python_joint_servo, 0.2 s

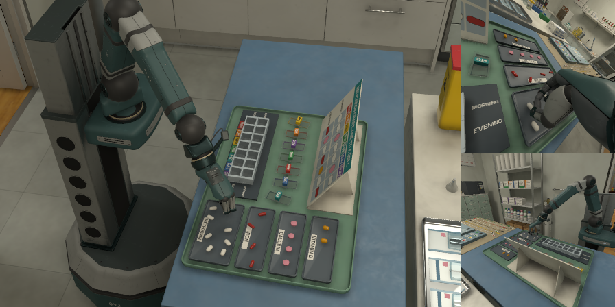R joints 43 17 110 15 10, 488 -364 34, 9 6 -99, 64 -77 2, 0, tips 17 39 107, 19 52 108, 6 43 74. Torso joints 481. Base. Camera 780 -1377 1275, -19 69 -70, 97 23 -3
arm.servo_j([0.742, 0.291, 1.916, 0.266, 0.173])
arm.gripper.move(0.000)
arm.move_thumb(0.017, 0.039, 0.107)
arm.move_index(0.019, 0.052, 0.108)
arm.move_middle(0.006, 0.043, 0.074)
torso.move(0.481)
base.move(0.000, 0.000, 0.000)

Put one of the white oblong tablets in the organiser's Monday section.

arm.servo_j([0.743, 0.291, 1.918, 0.265, 0.172])
arm.move_thumb(0.017, 0.039, 0.106)
arm.move_index(0.019, 0.050, 0.107)
base.move(0.000, 0.000, -0.001)
